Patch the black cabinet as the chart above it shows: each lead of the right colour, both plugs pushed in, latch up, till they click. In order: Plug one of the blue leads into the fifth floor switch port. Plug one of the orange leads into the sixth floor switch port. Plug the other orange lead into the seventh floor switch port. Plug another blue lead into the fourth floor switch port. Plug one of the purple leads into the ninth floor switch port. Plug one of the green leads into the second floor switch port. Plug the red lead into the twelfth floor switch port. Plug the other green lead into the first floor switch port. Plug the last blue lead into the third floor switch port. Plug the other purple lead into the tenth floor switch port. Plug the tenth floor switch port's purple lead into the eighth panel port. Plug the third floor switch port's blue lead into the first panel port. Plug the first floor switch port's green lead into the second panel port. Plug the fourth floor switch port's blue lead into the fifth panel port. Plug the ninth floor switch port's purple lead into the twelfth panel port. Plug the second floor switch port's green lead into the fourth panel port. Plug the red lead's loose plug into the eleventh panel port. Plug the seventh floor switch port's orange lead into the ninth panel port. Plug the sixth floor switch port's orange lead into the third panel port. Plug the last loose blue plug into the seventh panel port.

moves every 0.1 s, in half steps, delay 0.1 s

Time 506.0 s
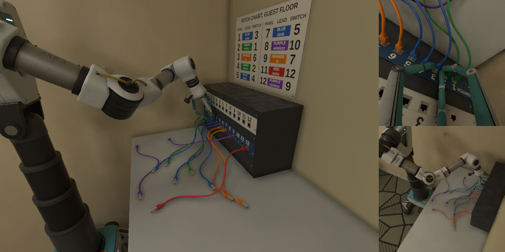C524 R520585466536591521463493593014t500472698i506503700m495503699e450529371

Rm496502501
Rt500501500
Rm495502502
hold
Rm496501502
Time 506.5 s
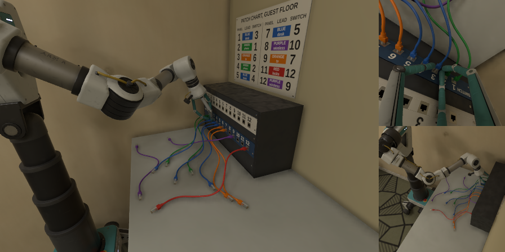C524 R520585466536591521463493593013t500475698i506503700m494504699e450529371

hold
Rm497500501
hold
R498498502t500500501i497498499m504498499
R490500499496498497500t500502501i496498499
R482502496494494497500t500503501i496498500
R473504490491492495500t500504501
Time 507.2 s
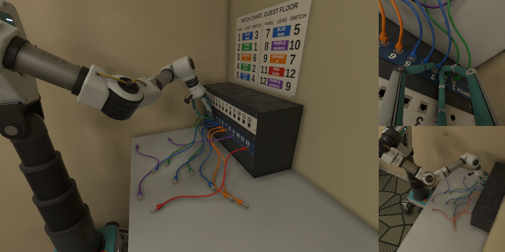C524 R519585466537591520462495592011t500476699i505502700m495502700e450529370

R472504486491490495500t500505500
R477504489t500506500
R487500494496496497500t500508497i488494495m511494495
R494498499t500522492i470484484m530483484
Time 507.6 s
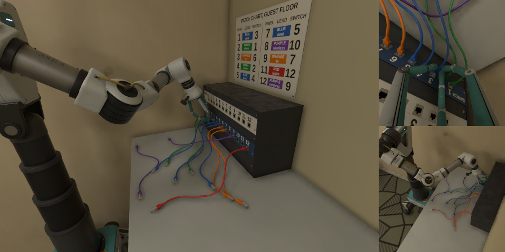C524 R516586464538591518458499591006t500482700i505502701m495502700e449531368

Rt500534484i454475469m546475469
Rt500537482i451474464m549474465
R498498500i451475465
Rt500536483
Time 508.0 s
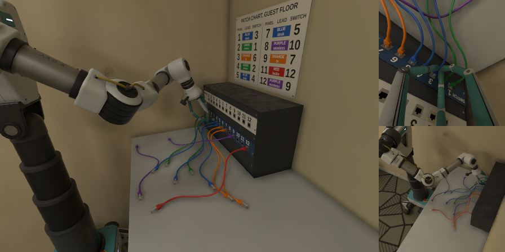C524 R516586463538591518458500591002t500485698i503498699m497499699e449531368

hold
R498496502
R500496502
R501496504
R503496504
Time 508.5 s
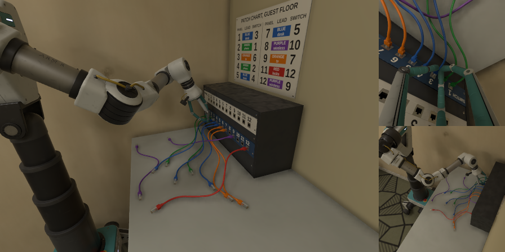C524 R516586463538591518458500591002t500485698i503498699m497499699e449531368

R507496507
R511496508
R515496506
R519494507
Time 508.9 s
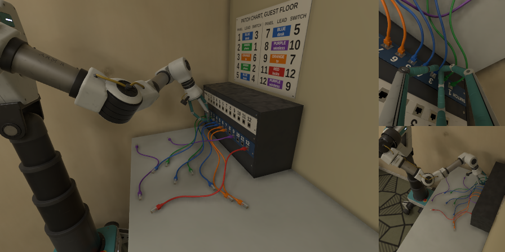C524 R516586464538591518458500591002t500485698i503498699m497499699e449530369

R521494507
R525494507
R527494508
R523494507
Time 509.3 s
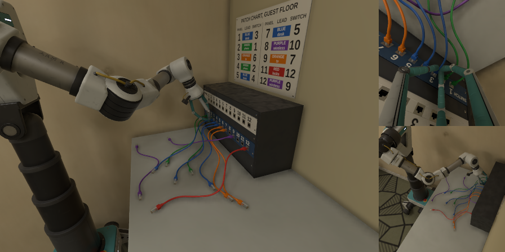C524 R518586464537591518458500591001t500485697i503498699m497500699e450529371

hold
hold
R516494502
R508496501
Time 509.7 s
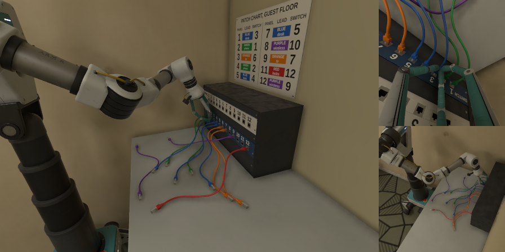C524 R518586464537591517458500591001t500485697i503498699m497500699e450529371

R502496500
R498496500
R496496499
R496498497
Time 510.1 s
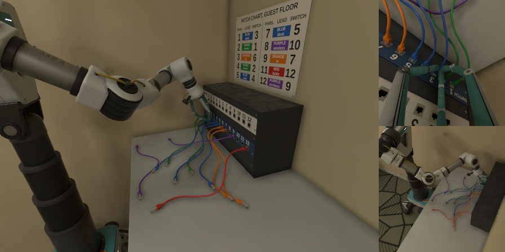C524 R517586464538591518458500591002t500485698i503498699m497500699e450530370

R496498497
R496498499
hold
hold
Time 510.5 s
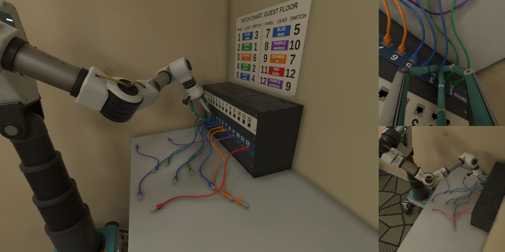C524 R517586464538591518458500591002t500485698i503498699m497499699e450530369

Rt500486500i503505501m497504501
Rt500487499
Rt500488499
Rt500492501
Rt500498502
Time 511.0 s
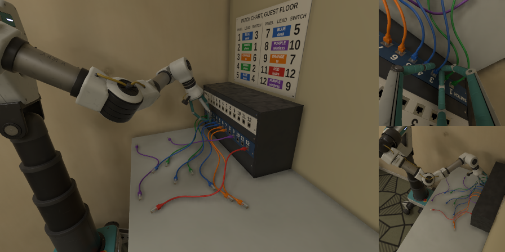C524 R517586464538591518458500591015t500472696i506503700m494503700e449530369

Rt500500502
Rt500502502
hold
hold
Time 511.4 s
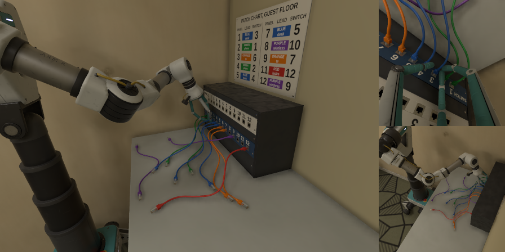C524 R517586464538591518458500591016t500471699i506503700m494503700e449530369

hold
R484480498t500499500
R468462496500498500500
R446452493500492500500
R431456491500482500500
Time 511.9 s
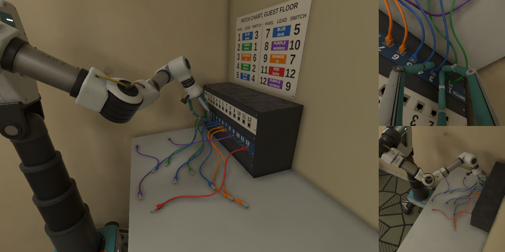C524 R514583464538591518457500590016t500471700i506503700m494503700e450531367

R421476488500472500500
R415494485500462502500
R414508483500456502500
R413512485500454502500
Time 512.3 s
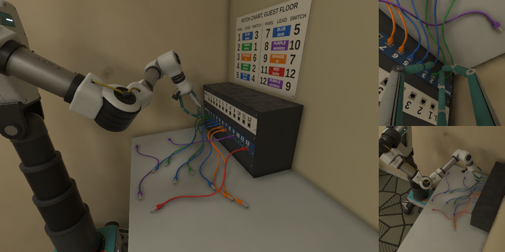C524 R501579462534591525442500582016t500471700i506503700m494503700e449535357

R411514486500454502500
R411514486502454502500
R413514487502454502500
R413514485500454502500
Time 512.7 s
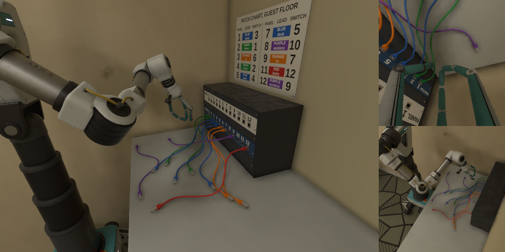C524 R486582459526591534423499563016t500471700i506503700m494503700e448539347

R415512487500454502500
R413512489500454502500
R415514489500454502500
R415514487500454502500
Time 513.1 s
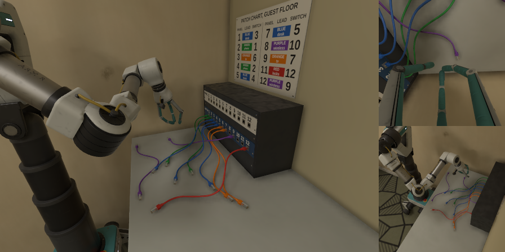C524 R471584457515591539408498540016t500471700i506503700m494503700e447540340

R415514489500454502500
R415514489499454504500
R415514489499452504500
R415514489500452502500
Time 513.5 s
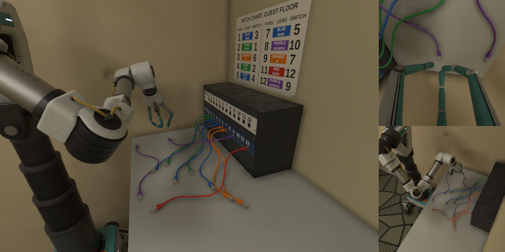C524 R456587455503591542401497514016t500471700i506503700m494503700e447540335

R415512489500454502500
R414512491498454502500
R414512491498454502500
R416514491498454502500
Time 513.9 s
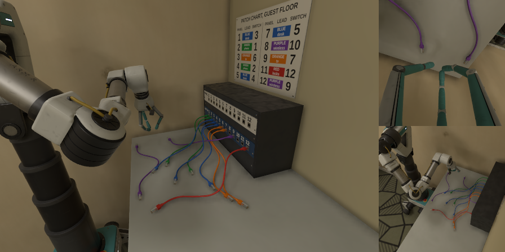C524 R443589453492591541401496490016t500471700i506503700m494503700e447539333

R416514491500454502500
R418514491500456502500
R428510495500462502500
R444508497498470502500
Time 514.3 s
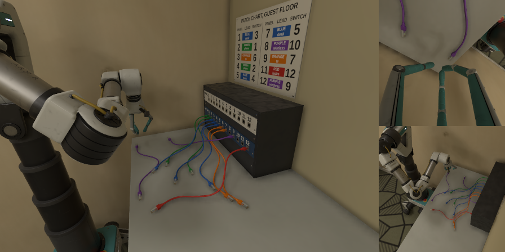C524 R428592451481591537407496464016t500471700i506503700m494503700e448539334

R466504498
hold
R494498499500498500500
R498498502
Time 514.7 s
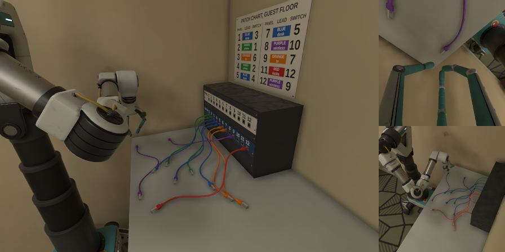C524 R421593450476591533413495452016t500471700i506503700m494503700e448538335

hold
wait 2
R503512490500498500500
R509526481
R514542472
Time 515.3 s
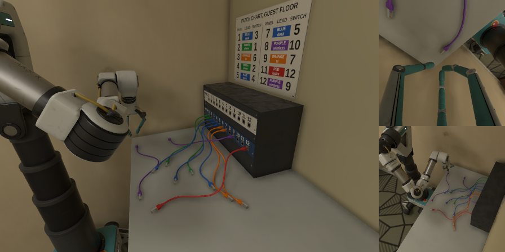C524 R421593449476591533413495451016t500471700i506503700m494503700e448538335

R514550470500498500500
R511550475
R506544485
R503528494
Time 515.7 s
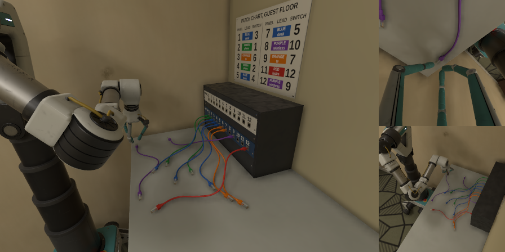C524 R424602444475591533413494450016t500471700i506503700m494503700e447540329

hold
hold
hold
hold
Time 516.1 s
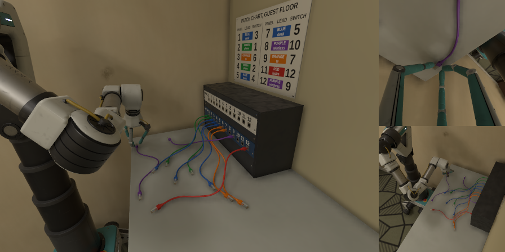C524 R424605444475591533414495450016t500471700i506503700m494503700e446540328

R498506502
R498512502498500498500
R498518502
R498518502
R496512499
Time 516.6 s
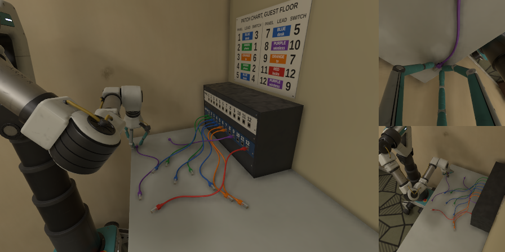C524 R424607444476591532413495450016t500471700i506503700m494503700e445541329

hold
Ri500501500
Rt500501500
hold
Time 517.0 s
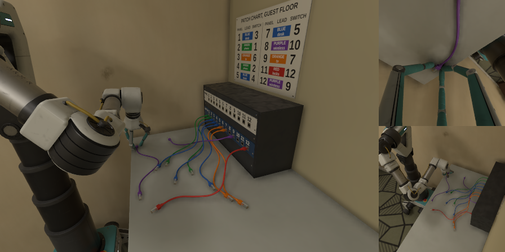C524 R424608443476591533413495450016t500471700i506503700m494504700e445541329

Rt500502499
Rt500505500i497498500m504498499
R498500502
Rt500504500
Rt500505500
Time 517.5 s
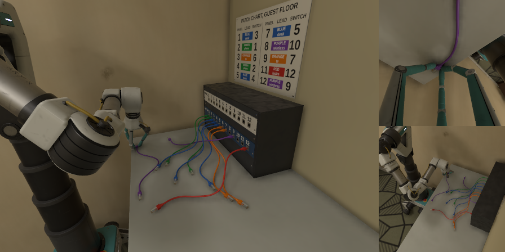C524 R424608443476591532413495450011t500475700i504502700m494503700e445541329

Rt500505500
Rt500502499i495497498m505498498
Rt500506498i488493495m512494495
Rt500512495i482490491m519490491
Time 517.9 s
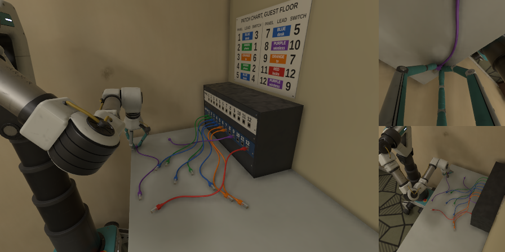C524 R424608443476592532413495450009t500478699i504502700m495502700e445541329

Rt500509497i486493494m514493494
Ri486493494m514494494
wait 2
Re512488500
Re534464502
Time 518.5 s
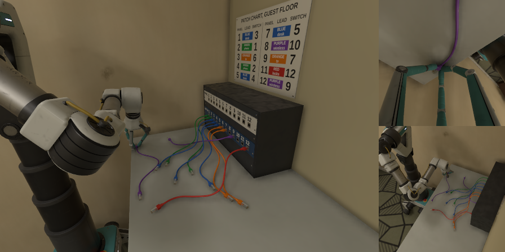C524 R424608443476591532413495450007t500479698i503502699m495501699e445541329

Re552442507
Re561426510
Re561420514
Re558418520
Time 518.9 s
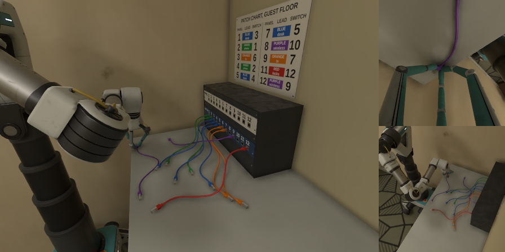C524 R424608444476592532413495450007t500479698i503502699m495501699e452533330

Re555416523
Re551416529
Re546416532
Re540418533
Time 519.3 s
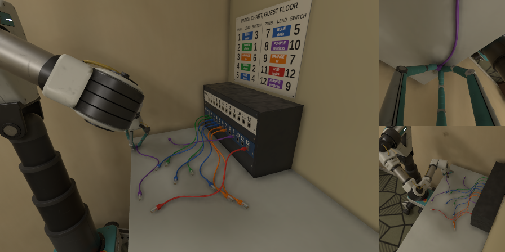C524 R424608444476592533413495450007t500479698i503502699m495501699e464516335

R498492500
R498484500
R496464501i486492494
R496442501502500502500
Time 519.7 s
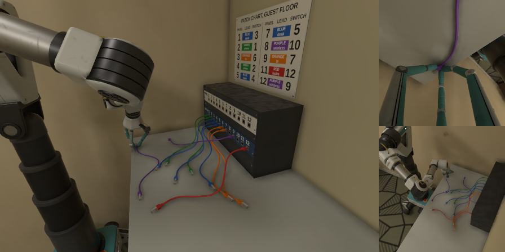C524 R424607443476591532413495450007t500479698i504502700m495501699e467508338

R494414501509506505500
R492394497517512508500
R491382493525516511500
R496378487527518512500
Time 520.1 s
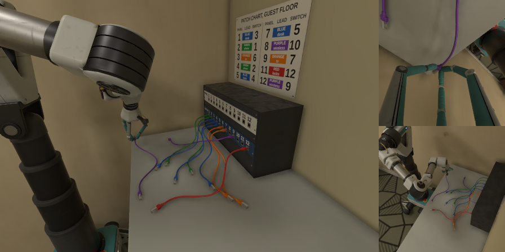C524 R423592444475589539412495454007t500479698i504502700m495501699e468503330

R509380477527520512500
R525384465525522509500
R538392455525524507500t500509498i485492493m515493493
R543402449524524505500t500508498i486492494m514493494
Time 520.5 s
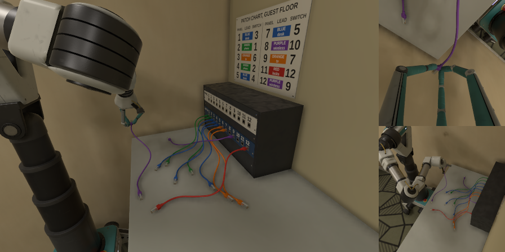C524 R426572440475580555407496464007t500479698i504502700m495501699e466498310

R536426456518518502500
R524450471512512502500
R514468484506508501500
R511474489504506501500m514494494
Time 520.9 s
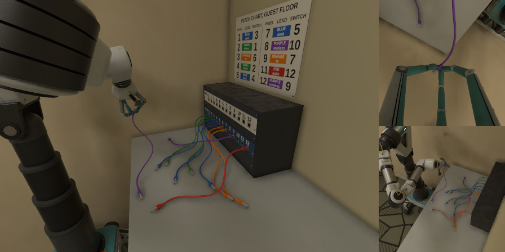C524 R432559434480573565404497474007t500479698i504502700m496501699e461495297

R509476489504506501500e490472468
R509476489506506501500e494454471
R511476491506506499500e506414487
R511474489506506499500e513370496
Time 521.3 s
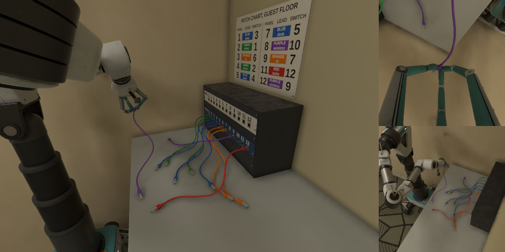C524 R435555432482571568403498477007t500479698i504502700m496501699e460488293

R527464475506512499500e502342488
R548450458508520501500e477350463
R573452449508530501500e456406436
R591464451506536501500e451464429
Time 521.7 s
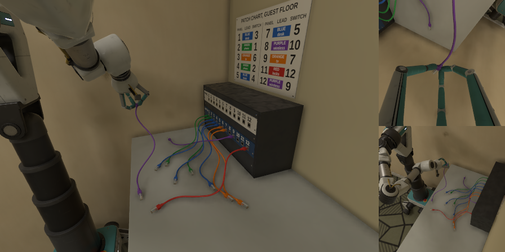C524 R441548428489568573401499486007t500479698i504502700m496501699e459465289

R604482457502540500500e457498442
R612492464500540500500
R615498467498542500500
R613500468498542500500
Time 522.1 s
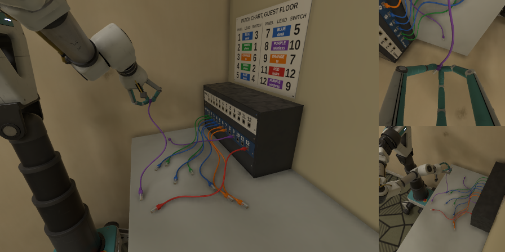C524 R458545421503566575400499506007t500479698i504502700m496501699e454465282

R613502466496542499500
R613502468496542499500
R613508470496542501500
R612518474496544501500
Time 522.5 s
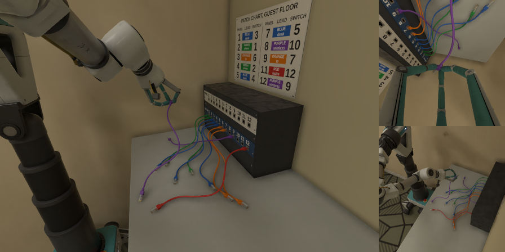C524 R482546414523568570405499533007t500479698i504502700m496501699e452468279

R610532478494544503500
R607544482493544505500
R607552484493542507500e531522538
R605556487493542507500
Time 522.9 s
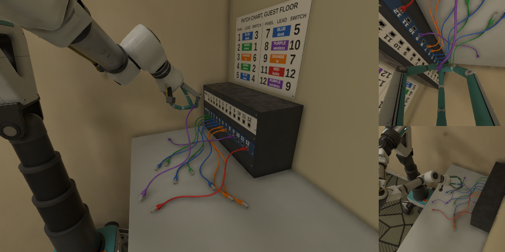C524 R500551410536571561415498553007t500479698i504502700m496501699e454472282

R601558487493540507500
R596560488493538505500
R580564490496530503500
R563570494496522501500
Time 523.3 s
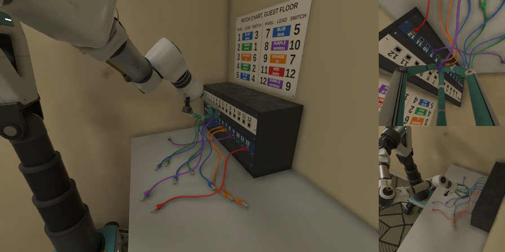C524 R518561407545575549430496571007t500479698i504502700m496501699e460476290

R543570498498514498500
R528568500499508496500e507550523
R518566502501504494500e502550516
R512562504501502494500
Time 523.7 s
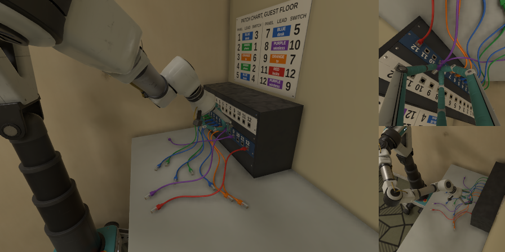C524 R529575406550575542438498578007t500479698i504502700m496501699e463485297

R510558503
R508554501501500496500
R506538501501500496500
R502522502
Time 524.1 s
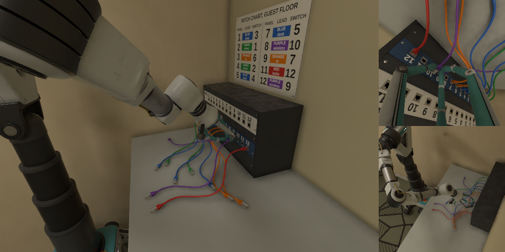C524 R531584406552574542438499579007t500479698i504502700m496501699e463491299

hold
hold
hold
R504494503501500508500
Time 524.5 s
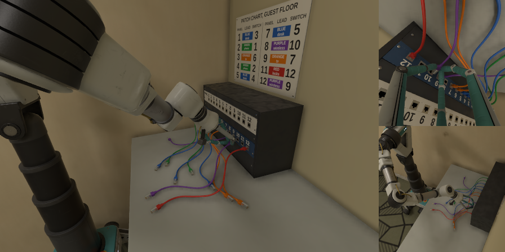C524 R531587406553573542438499579007t500479698i504502700m496501699e462494300

R510492503502500516500
R514492504
R510498501
R506504497
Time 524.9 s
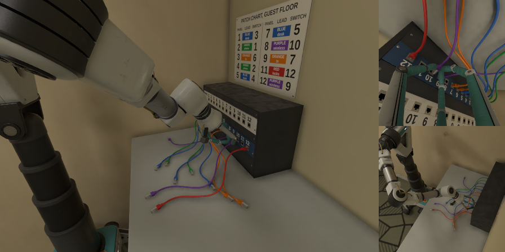C524 R533587407548576543438494578007t500479698i504502700m496501699e464490302

R505504495500502502500
R503504494
hold
hold
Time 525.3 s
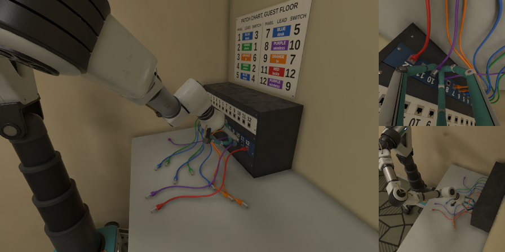C524 R534588406547577543439493579007t500479698i504502700m496501699e464490302

hold
R499494504497506510500
R503492508491512519500
R504486513488518527500
